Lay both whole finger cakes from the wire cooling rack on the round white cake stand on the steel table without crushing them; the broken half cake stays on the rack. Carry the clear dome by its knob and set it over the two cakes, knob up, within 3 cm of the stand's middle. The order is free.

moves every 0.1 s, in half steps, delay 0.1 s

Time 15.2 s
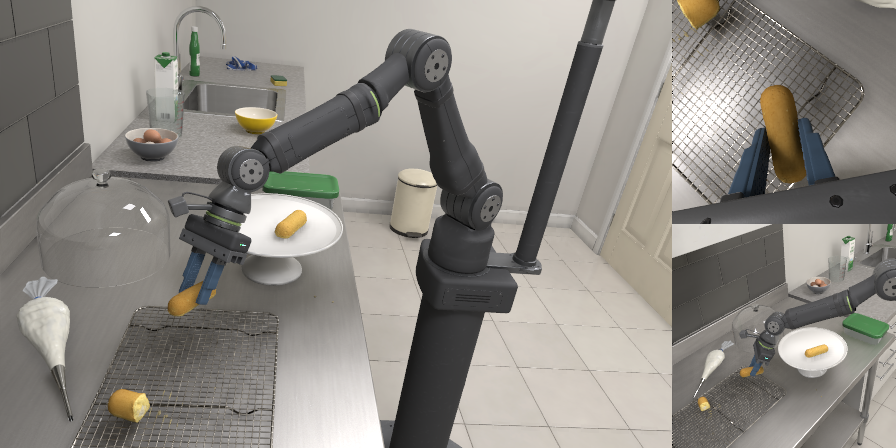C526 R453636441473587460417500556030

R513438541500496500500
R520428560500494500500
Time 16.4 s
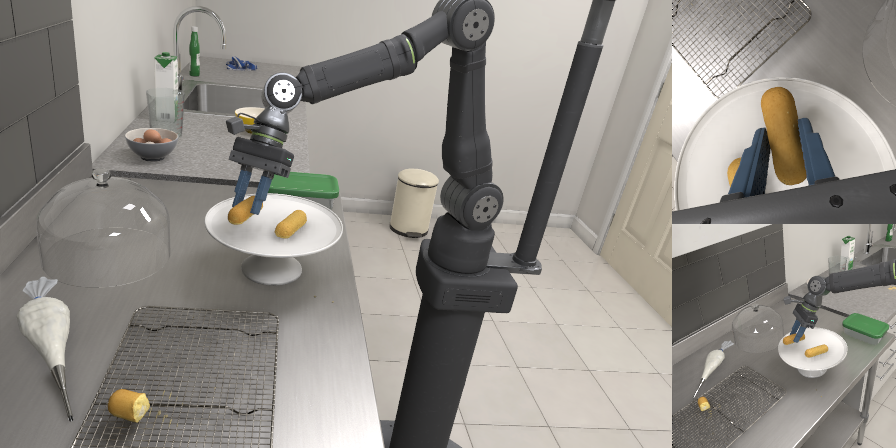C526 R469616489480588457409500542030

R520536560
R512538535500500498500
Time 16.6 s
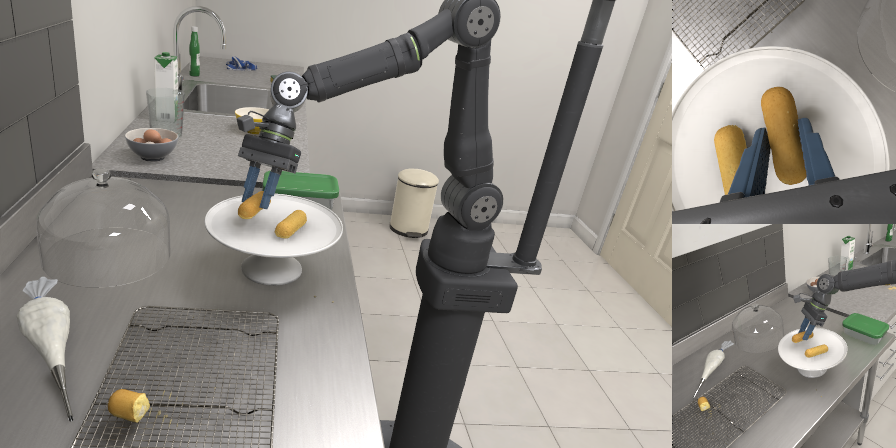C526 R472618498481588457408499540030

R505534517
R501522504
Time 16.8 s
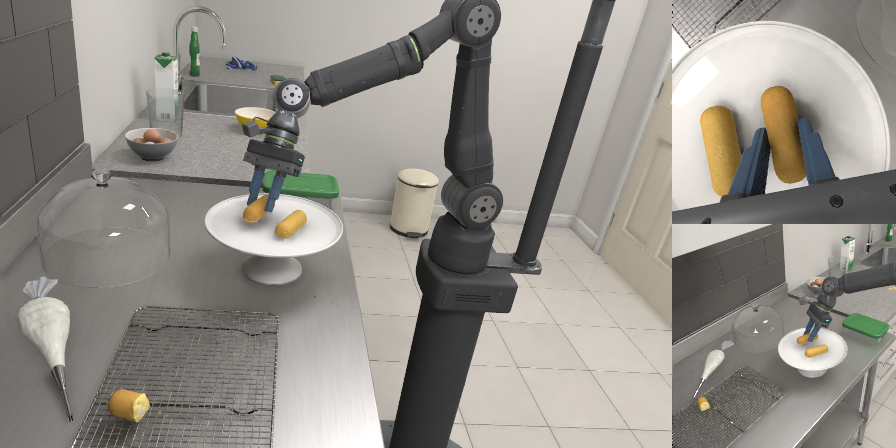C526 R473622502481588457408500540030

R500514502500500500523
R498506500
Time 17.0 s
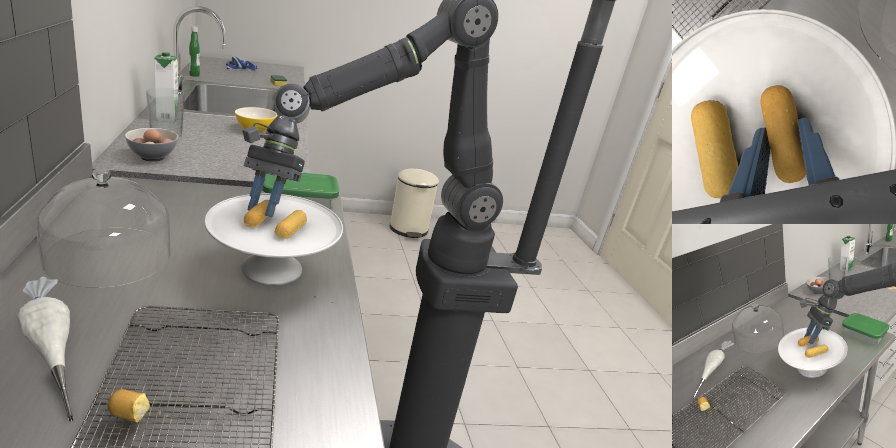C526 R473625503482588457408500540030

hold
hold
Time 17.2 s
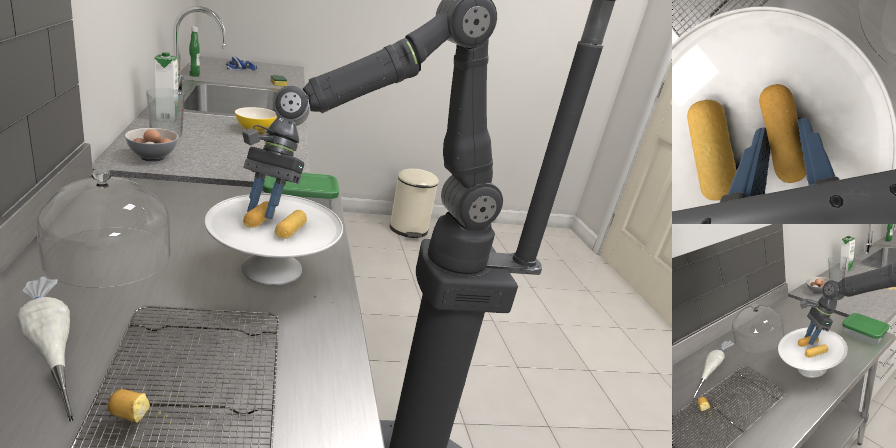C526 R473625503481588456408500540030

hold
hold
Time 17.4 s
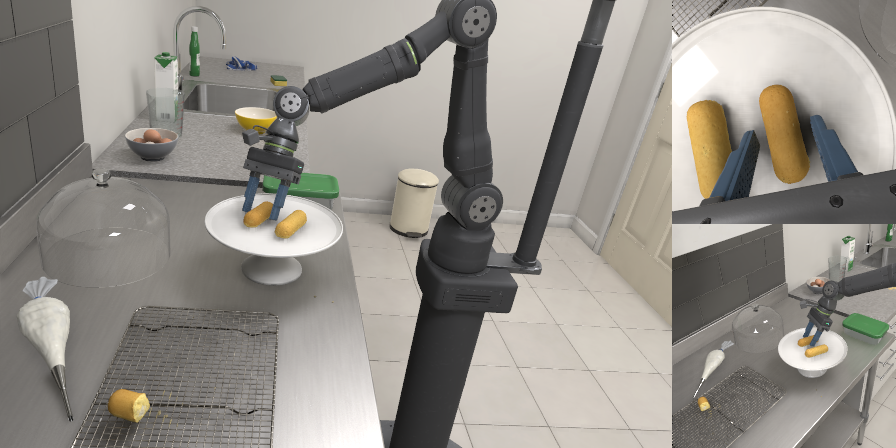C526 R473625503481588457408500540053

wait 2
R498486500
R492470501
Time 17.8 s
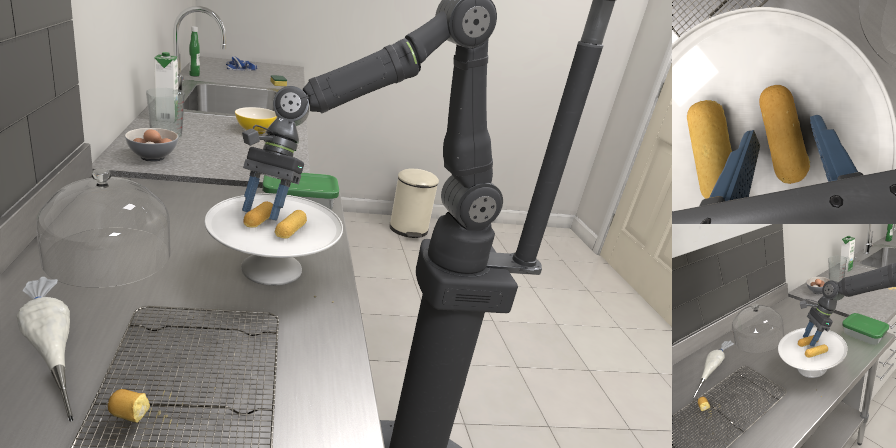C526 R473625503481588457408500540053

R469450501498502502500
R445440501493506503509
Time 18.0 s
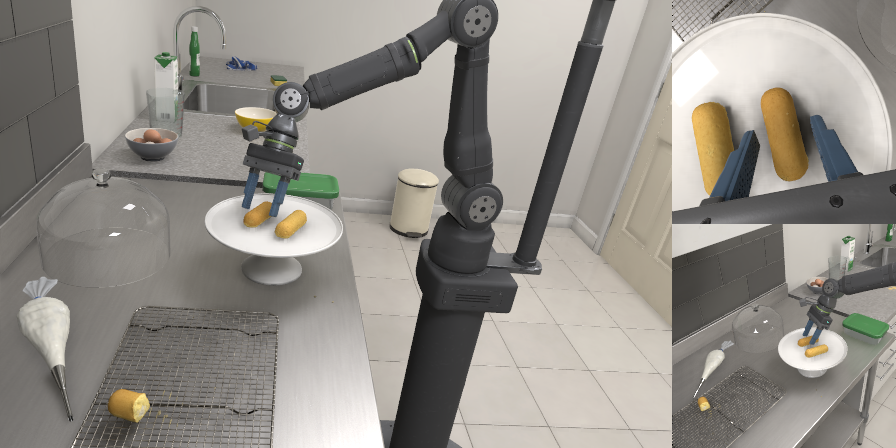C526 R472622503481588457408500540053

R419438500487512506500
R403444499482516509500
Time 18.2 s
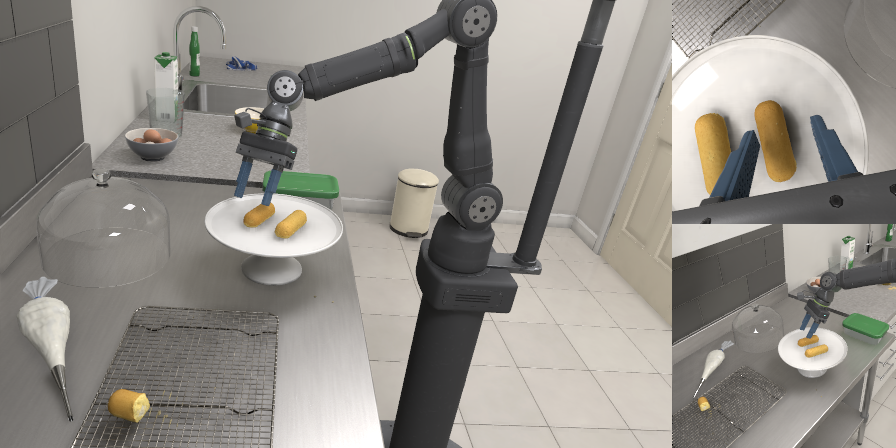C526 R467616503480587455409500541053

R391454499478520512500
R389464499477522514500
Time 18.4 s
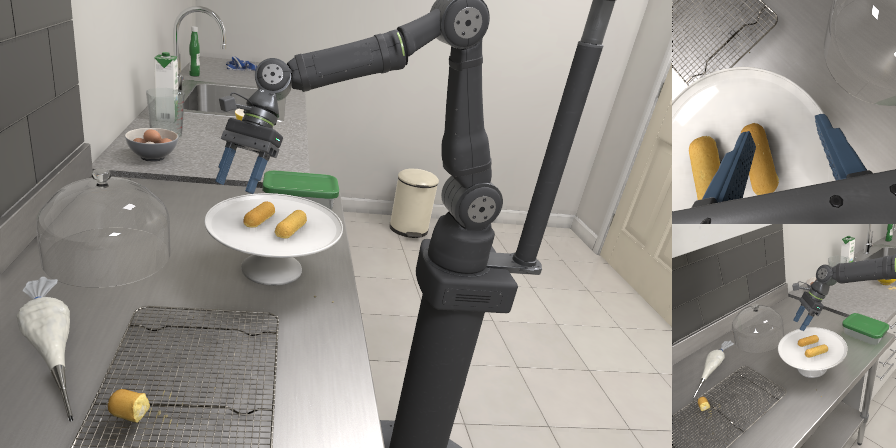C526 R457610503475583451411500546062

R382472500475524518500
R380480500475524518500
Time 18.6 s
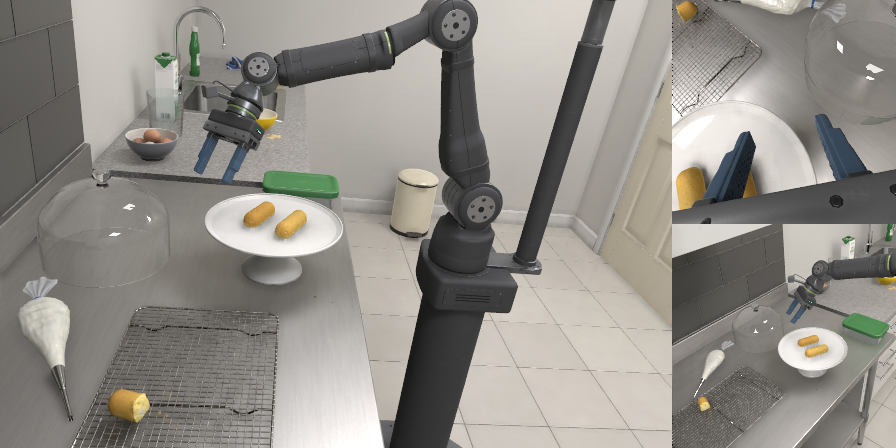C526 R445606503467578447415500553062

R378488503477524518500
R380492504479522519500
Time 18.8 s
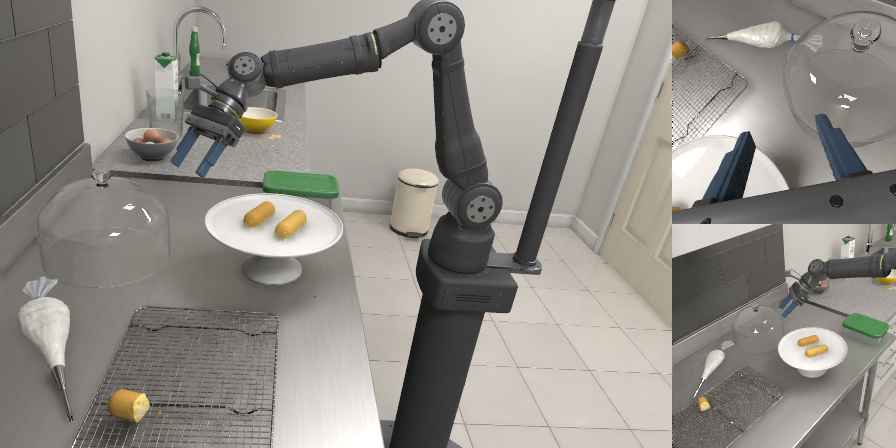C526 R433604503458571443420500560062

R390494503483520517500
R398498503485516516500
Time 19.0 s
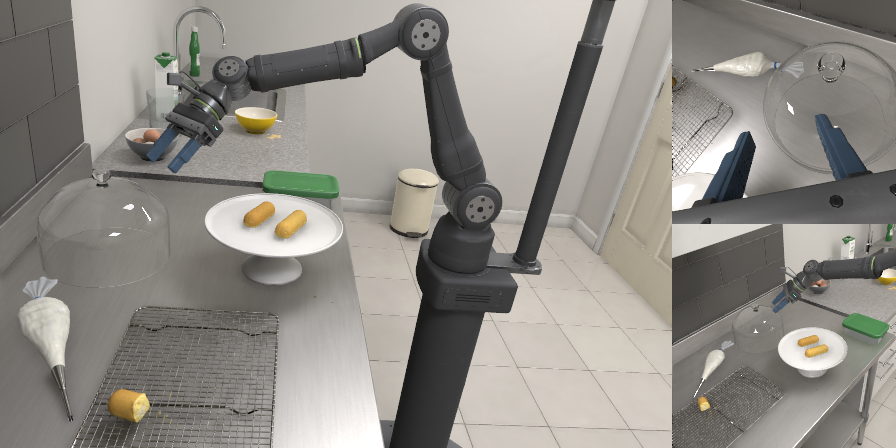C526 R420603503449563442425501566062

R425498501490510510500
R453500502495506507500
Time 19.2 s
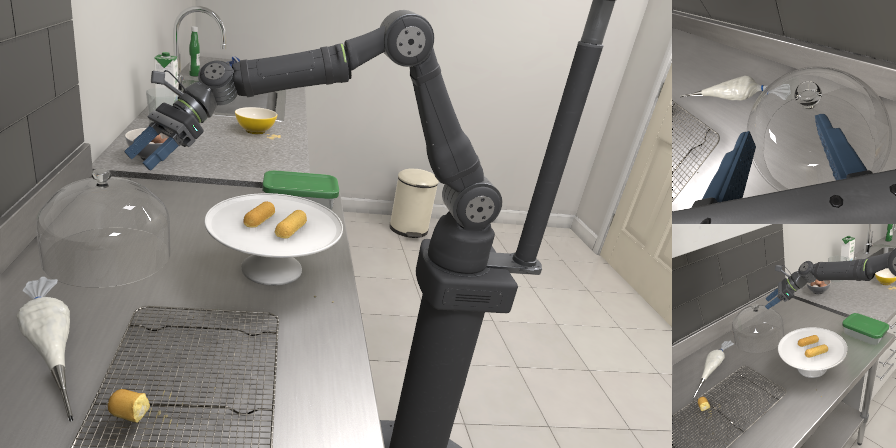C526 R409602503442557442429500570062

R478498500
hold
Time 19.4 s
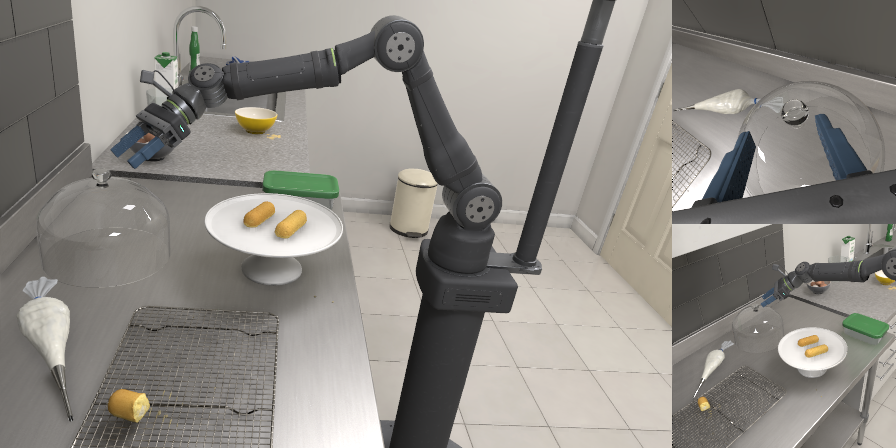C526 R404602503440555442430500572062

hold
hold
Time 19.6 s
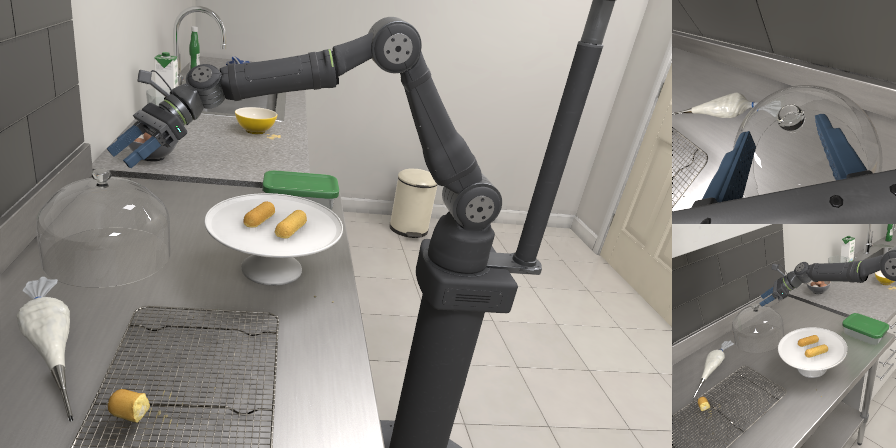C526 R403602503439554442431500572062

R491510494
R480522488500500500488
R465538478
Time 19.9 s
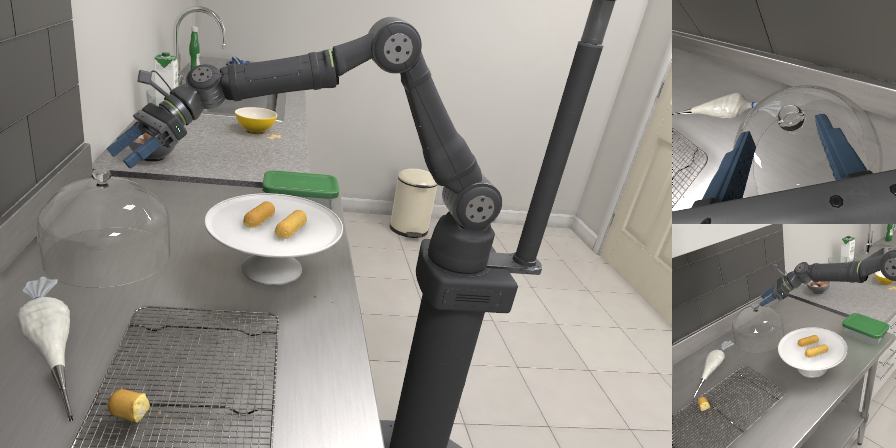C526 R402603503439554442431500572062

R456544470
R460542471
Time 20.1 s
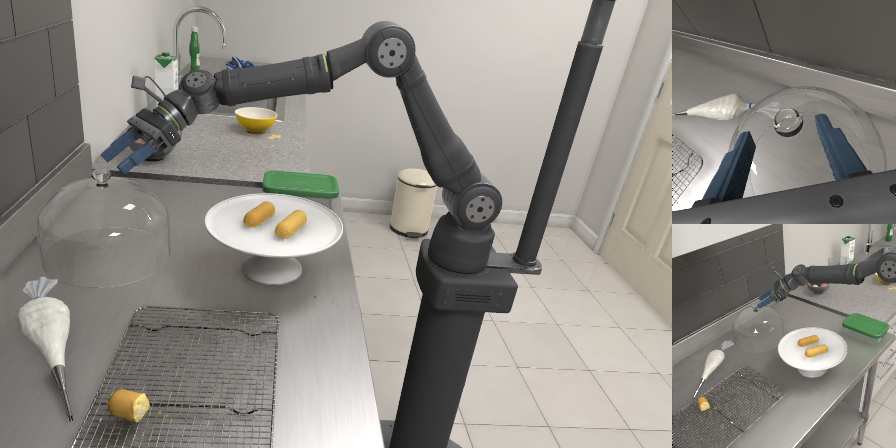C526 R399606501439554442431500572062

R473526479
R488512490
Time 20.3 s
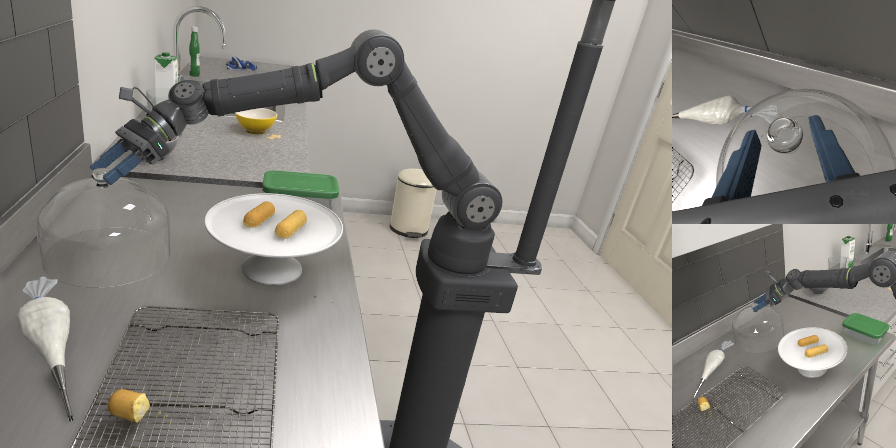C526 R395611498440554442431500572050

hold
hold
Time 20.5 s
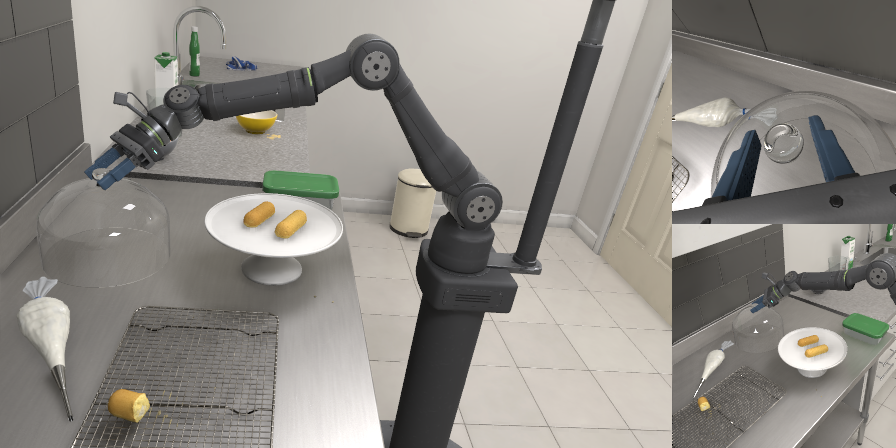C526 R393613496439554442431500572050

R500500500500502500460
R500500500500500500460
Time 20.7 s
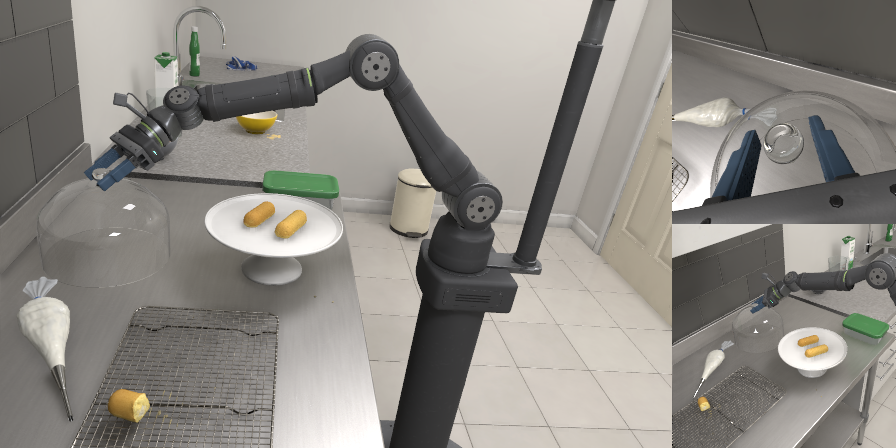C526 R393613496439554442431500572050

R500500500500500500460
R500500500500500500460
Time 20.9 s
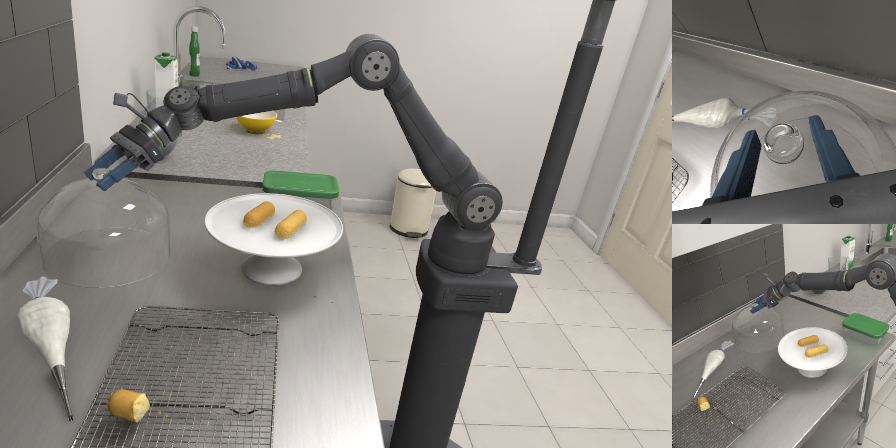C526 R393613496439554442431500573042

R500500500500500500490
R500500500500500500490
R500498500500500500490
R500492500
R500482500
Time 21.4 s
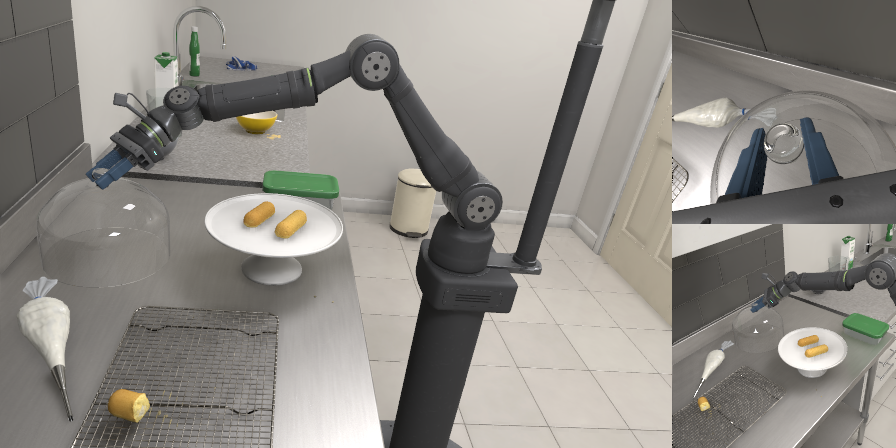C526 R393613496439554442431500573034

R500464500
R500448500
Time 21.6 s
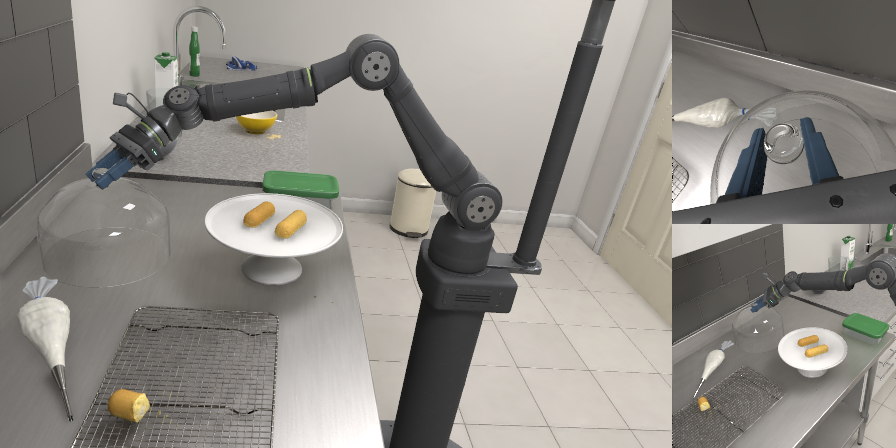C526 R393612496439555442431500573034

R500452500
R502464502
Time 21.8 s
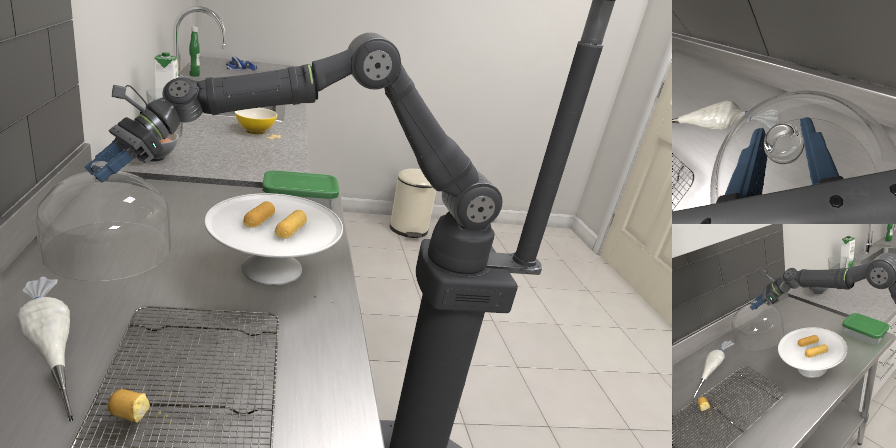C526 R393608496439555442431500573034

R502478502
hold
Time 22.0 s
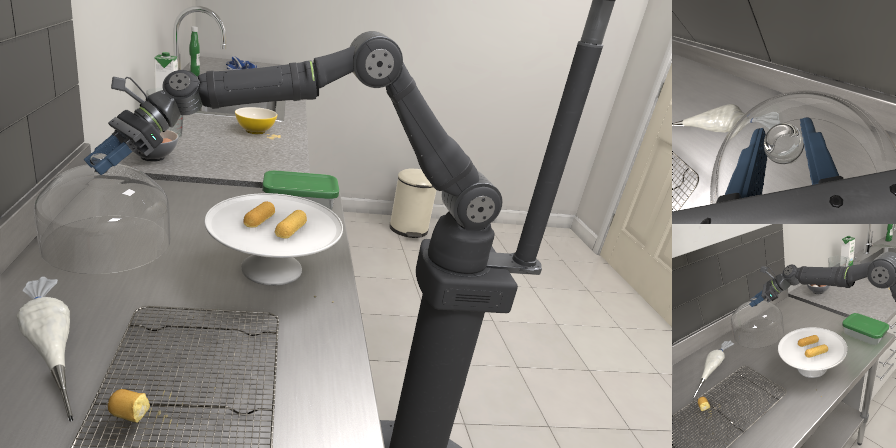C526 R393604496439555442431500572034

hold
R502494500
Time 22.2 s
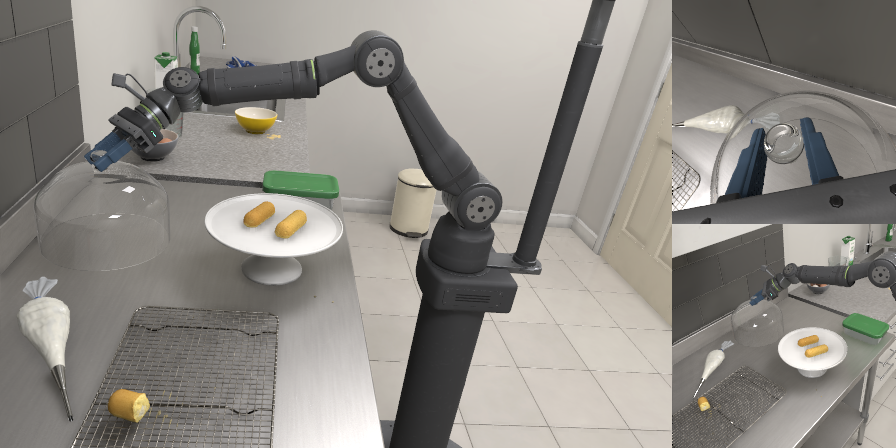C526 R393604496439555442431500572034

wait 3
R502492500
hold
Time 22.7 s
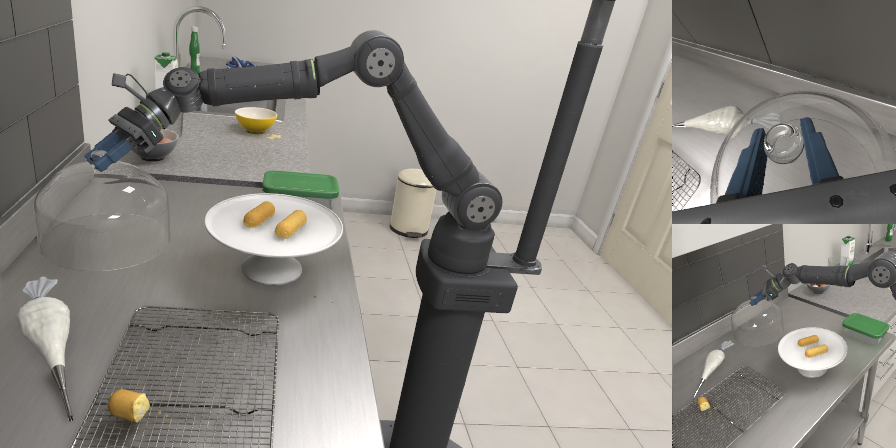C526 R393604496439554442431500572034

hold
hold
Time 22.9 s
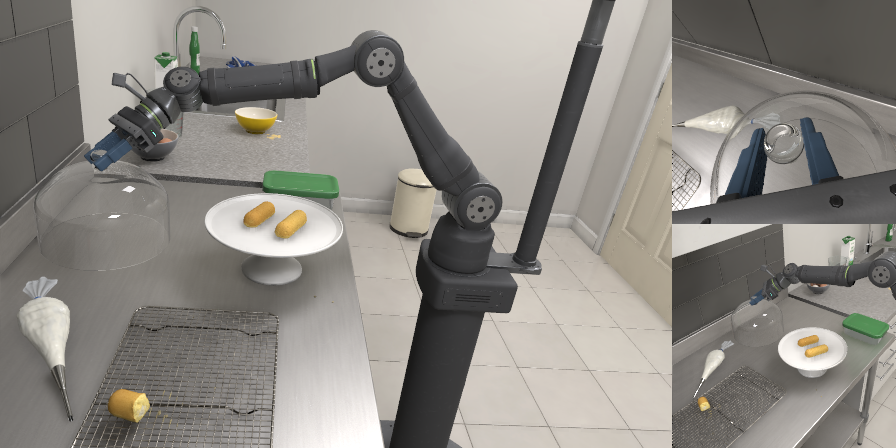C526 R393603496439554442431500573034

R504486501
R510476502
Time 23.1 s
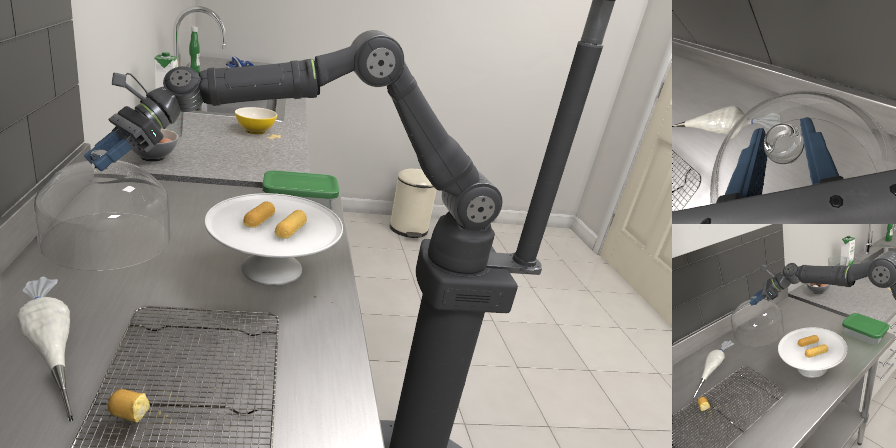C526 R393603496439554442431500573034

R518456501
R526442500
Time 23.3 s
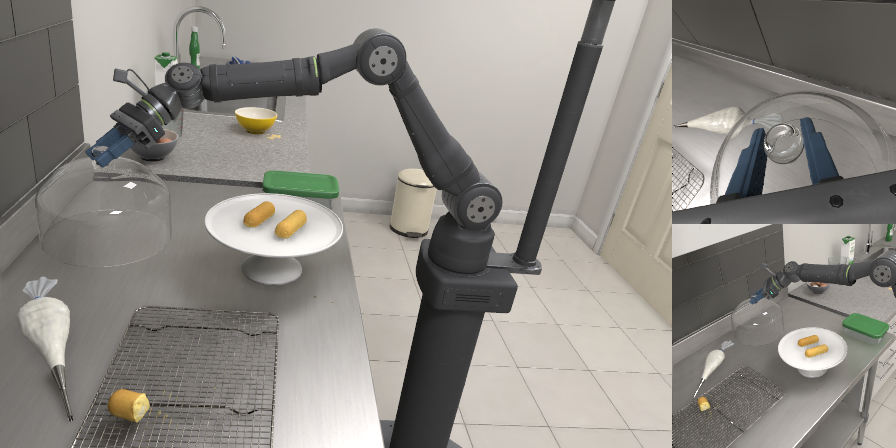C526 R394600496439555442431500573034

R538424501
R551416501
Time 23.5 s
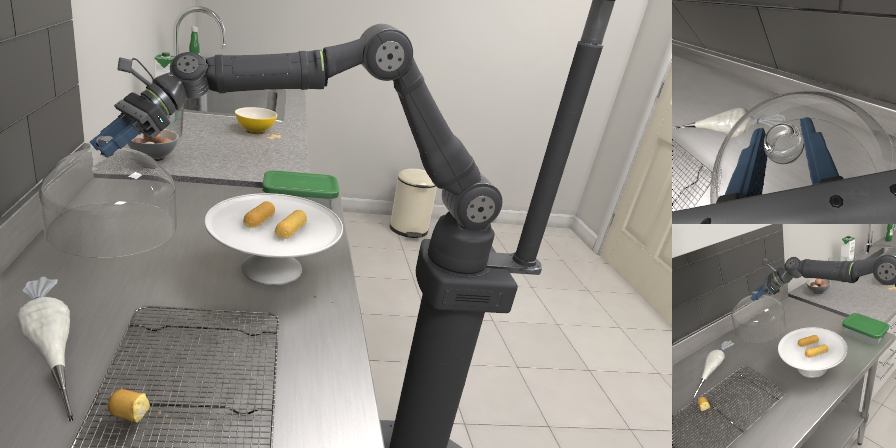C526 R397594496439555442431500573034

R563416499500498502500
R571424498498496502500
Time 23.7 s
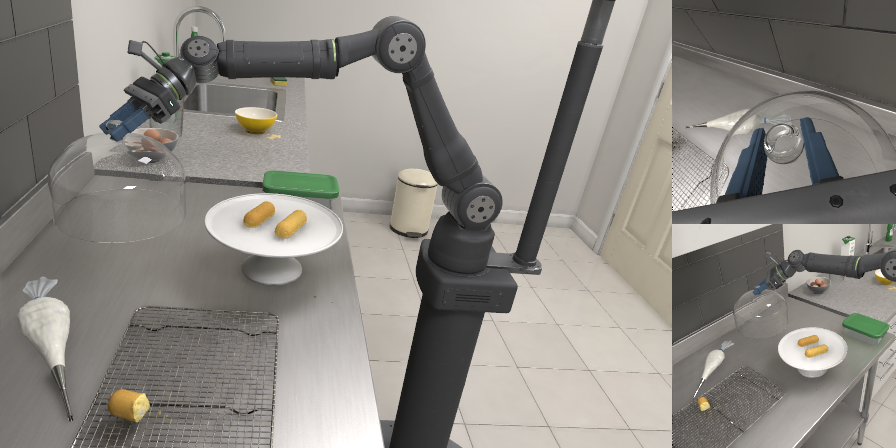C526 R403586496439555442431500573034

R581434500498496502500
R589444501500496502500
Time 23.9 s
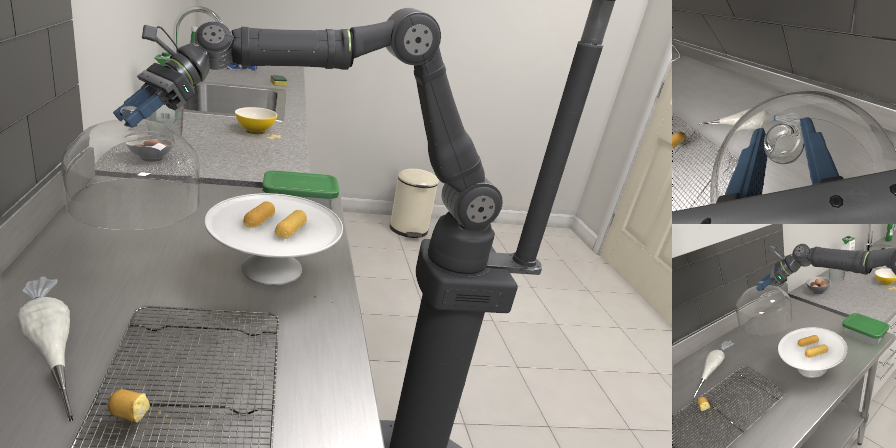C526 R411578496440554441430501572034

R594460498500494500500
R598470499
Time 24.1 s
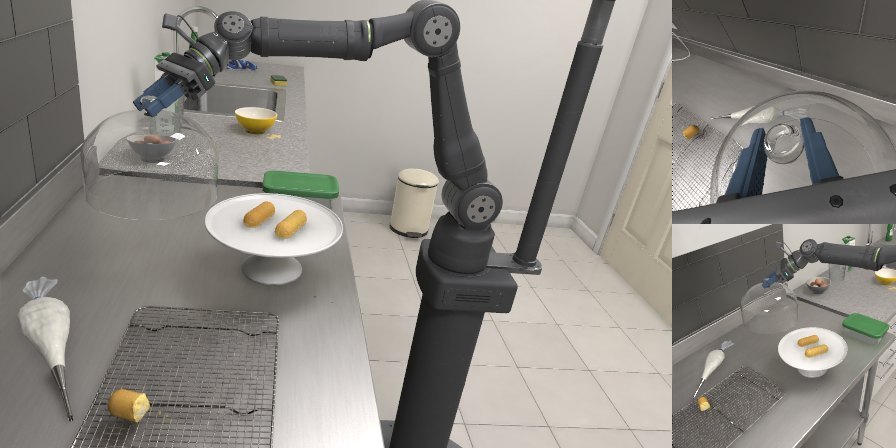C526 R420573496441554441429500571034

R602482499500496500500
R606488500500496502500
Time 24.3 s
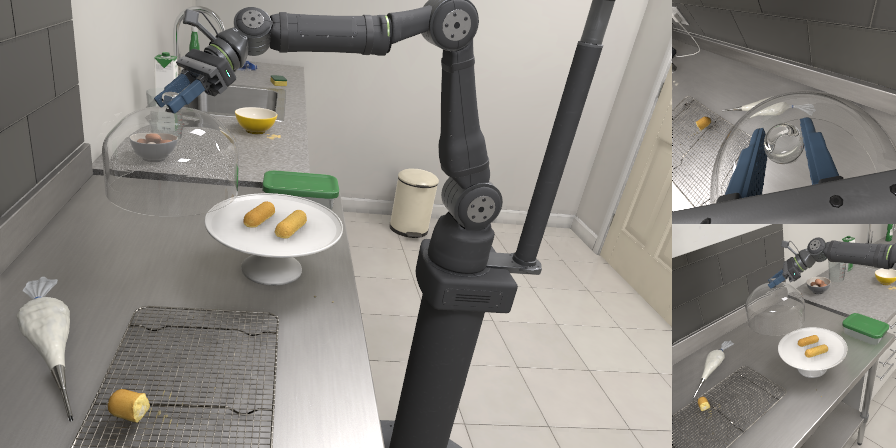C526 R431571496442554440428500570034

R604496500500494502500
R604500500
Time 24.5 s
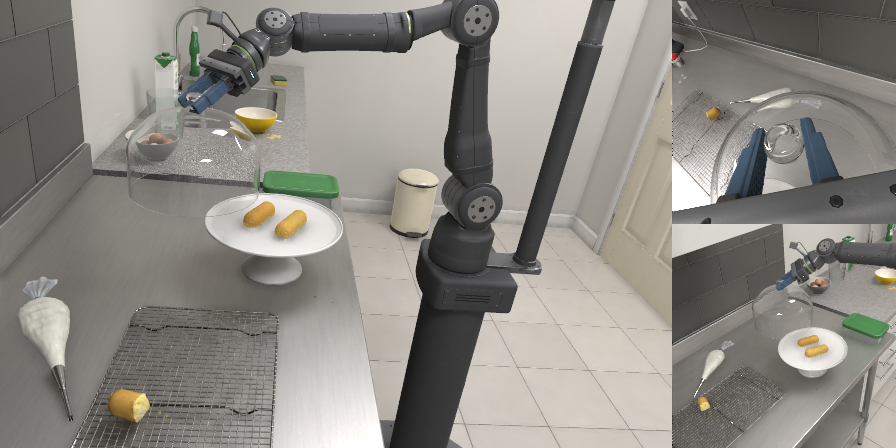C526 R441570496442554439427500569034

R602508499500496500500
R602514499500496500500
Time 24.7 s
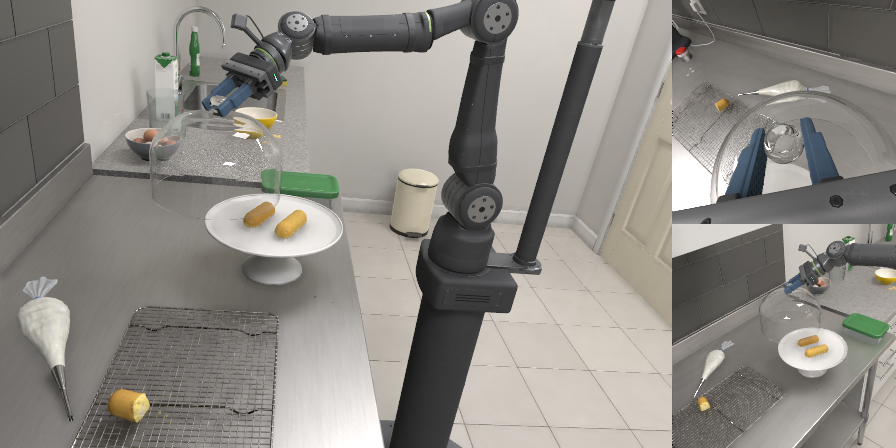C526 R452571496443554438426499568034

R597524501
R593530500500498500500
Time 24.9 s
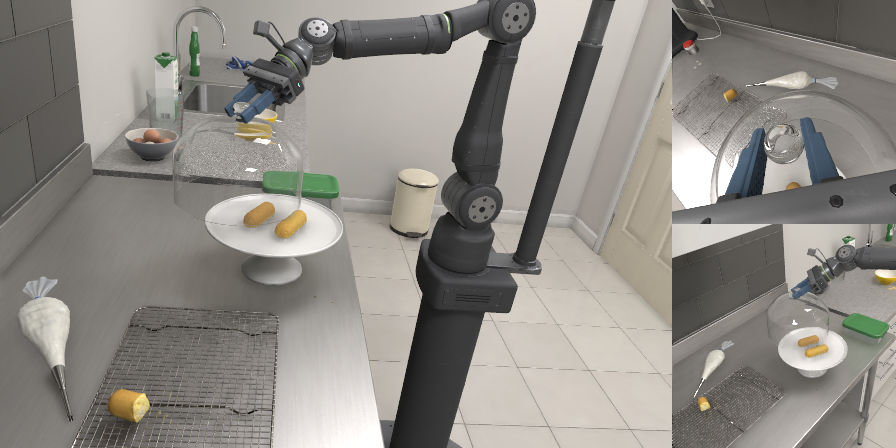C526 R463573496443554437426499567034

R577534501
R559536502
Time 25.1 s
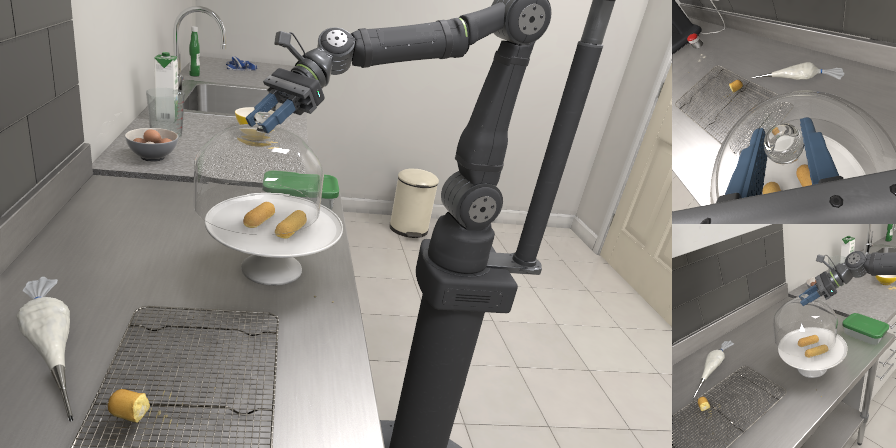C526 R472577496444554437425499566034

R536534502
R518526501
